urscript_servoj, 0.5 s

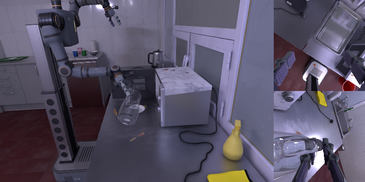R joints 2 -3 88 -65 -68 20, 519 -387 202, 38 -82 -43, -30 -55 78, 15. L joints 19 123 130 106 -70 -106, 425 342 580, 41 15 -90, 57 -81 12, 106. Torso joints 910. Camera 569 -1329 597, 0 93 -37, 100 -2 -6
servoj([0.0269, -0.0511, 1.5321, -1.1423, -1.1800, 0.3494]) # right
rq_move(219) # right
servoj([0.3378, 2.1534, 2.2773, 1.8516, -1.2252, -1.8473]) # left
rq_move(0) # left
set_torso([0.910])

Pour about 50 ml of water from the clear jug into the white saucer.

servoj([0.0513, -0.1000, 1.4531, -1.2854, -1.1813, 0.3830]) # right
rq_move(255) # right
servoj([0.3489, 2.1262, 2.2809, 1.8353, -1.2486, -1.8422]) # left
